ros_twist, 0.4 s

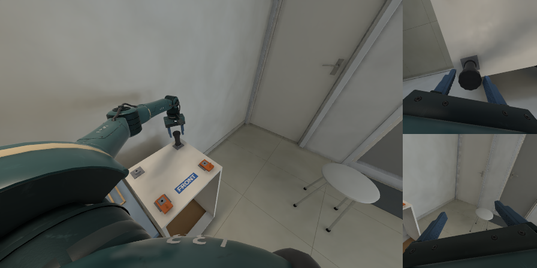R 245 -425 1067, 96 24 -12, 26 -89 38, 110. L 549 516 821, 0 -1 -100, -80 60 -1, 62. Base. Head 33 39. Camera 101 47 1333, 65 42 -63, 54 -84 0

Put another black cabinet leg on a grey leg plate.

right_twist: {linear: {x: 0.000, y: 0.000, z: 0.000}, angular: {x: 0.00, y: 0.00, z: 0.00}}
right_gripper: {position: 0.110}
left_twist: {linear: {x: 0.002, y: -0.001, z: 0.133}, angular: {x: 0.00, y: 0.00, z: -0.02}}
left_gripper: {position: 0.062}
cmd_vel: {linear: {x: 0.000, y: 0.000}, angular: {z: 0.000}}
head: {pan: 0.00, tilt: 0.00}
